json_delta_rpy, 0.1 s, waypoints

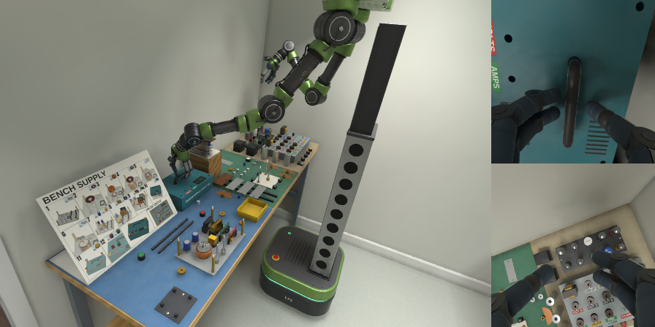R 534 -265 1243, 37 -4 -93, -26 -96 -6, 42, tips 0 -30 145, 12 29 147, -12 29 146. L 579 517 899, 0 0 -100, 100 1 0, 26, tips 0 22 146, 12 -21 147, -12 -21 147. Base. Camera -145 1382 1556, 37 -81 -46, -88 -46 9

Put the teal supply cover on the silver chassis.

{"right": {"position": {"x": -0.7, "y": -0.1, "z": 0.3}, "rotation": {"roll": 0.1, "pitch": 0.0, "yaw": 0.0}, "grip": 0.32, "thumb": {"thumb_x": 0.0, "thumb_y": -0.2, "thumb_z": 0.0}, "index": {"index_x": 0.0, "index_y": -0.3, "index_z": 0.0}, "middle": {"middle_x": 0.0, "middle_y": -0.2, "middle_z": -0.1}}, "left": {"position": {"x": 0.6, "y": 0.1, "z": 0.9}, "grip": 0.06, "thumb": {"thumb_x": 0.0, "thumb_y": -10.4, "thumb_z": 0.0}, "index": {"index_x": 0.0, "index_y": 8.6, "index_z": 0.0}, "middle": {"middle_x": 0.0, "middle_y": 11.3, "middle_z": 0.0}}, "base": {"forward": 0.3, "left": -0.7, "turn_left": 0.0}}
